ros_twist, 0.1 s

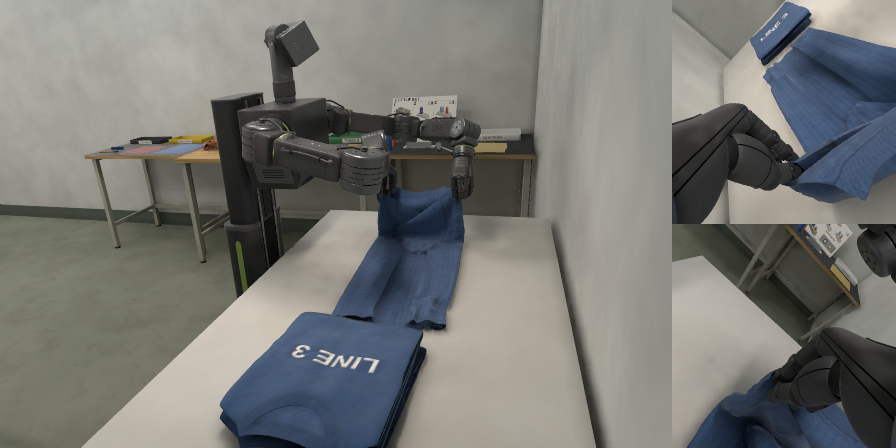R 307 91 157, 0 0 -100, 0 100 0, 0, tips 13 33 106, 19 44 106, 8 45 107, -11 38 102, -23 40 92. L 537 82 156, 0 1 -100, 0 100 1, 0, tips 13 -31 105, 18 -43 106, 2 -40 104, -11 -39 102, -23 -40 92. Base. Camera 668 -1276 583, -34 88 -34, 94 33 -8

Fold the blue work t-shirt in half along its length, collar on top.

right_twist: {linear: {x: 0.002, y: -0.011, z: 0.008}, angular: {x: 0.00, y: 0.00, z: 0.00}}
right_gripper: {position: 0.000}
right_thumb: {thumb_x: 0.000, thumb_y: 0.000, thumb_z: 0.000}
right_index: {index_x: 0.000, index_y: 0.000, index_z: 0.000}
right_middle: {middle_x: 0.000, middle_y: 0.000, middle_z: 0.000}
right_ring: {ring_x: 0.000, ring_y: 0.000, ring_z: 0.000}
right_little: {little_x: 0.000, little_y: 0.000, little_z: 0.000}
left_twist: {linear: {x: -0.007, y: -0.014, z: -0.002}, angular: {x: 0.00, y: 0.00, z: 0.00}}
left_gripper: {position: 0.000}
left_thumb: {thumb_x: 0.000, thumb_y: 0.000, thumb_z: 0.000}
left_index: {index_x: 0.000, index_y: 0.000, index_z: 0.000}
left_middle: {middle_x: 0.000, middle_y: 0.000, middle_z: 0.000}
left_ring: {ring_x: 0.000, ring_y: 0.000, ring_z: 0.000}
left_little: {little_x: 0.000, little_y: 0.000, little_z: 0.000}
cmd_vel: {linear: {x: 0.000, y: 0.000}, angular: {z: 0.00}}
